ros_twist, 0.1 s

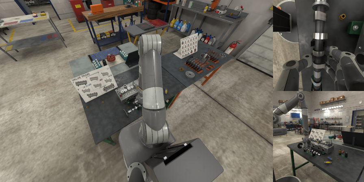R 387 -122 59, 0 0 -100, 99 10 0, 12, tips 0 -20 175, 30 21 178, 0 15 177, -30 17 177. Base. Head -26 55. Camera 5 124 959, 52 -25 -82, -44 -90 0

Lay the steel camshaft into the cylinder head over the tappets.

twist: {linear: {x: 0.000, y: 0.000, z: 0.060}, angular: {x: 0.00, y: 0.00, z: 0.00}}
gripper: {position: 0.000}
thumb: {thumb_x: 0.000, thumb_y: 0.000, thumb_z: 0.000}
index: {index_x: 0.000, index_y: 0.000, index_z: 0.000}
middle: {middle_x: 0.000, middle_y: 0.000, middle_z: 0.000}
ring: {ring_x: 0.000, ring_y: 0.000, ring_z: 0.000}
cmd_vel: {linear: {x: 0.000, y: 0.000}, angular: {z: 0.00}}
head: {pan: 0.00, tilt: 0.00}
